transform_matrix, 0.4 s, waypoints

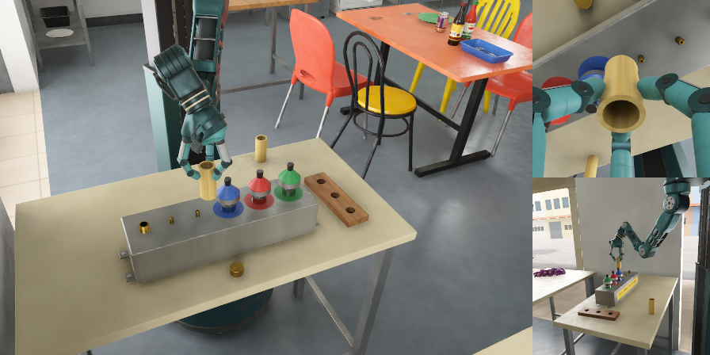R 435 -307 247, 0 0 -100, -97 -25 0, 31, tips 0 -24 152, 21 12 152, -21 12 152. Base. Camera 1113 -775 831, -58 56 -59, 68 74 3
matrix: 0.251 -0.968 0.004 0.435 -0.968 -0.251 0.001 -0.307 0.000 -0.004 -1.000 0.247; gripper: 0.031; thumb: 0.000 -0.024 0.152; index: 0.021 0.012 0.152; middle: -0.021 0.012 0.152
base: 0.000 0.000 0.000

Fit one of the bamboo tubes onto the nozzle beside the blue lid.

matrix: 0.212 -0.977 0.004 0.404 -0.977 -0.212 0.001 -0.322 0.000 -0.004 -1.000 0.210; gripper: 0.017; thumb: 0.000 -0.010 0.146; index: 0.001 0.001 0.142; middle: -0.001 0.001 0.142
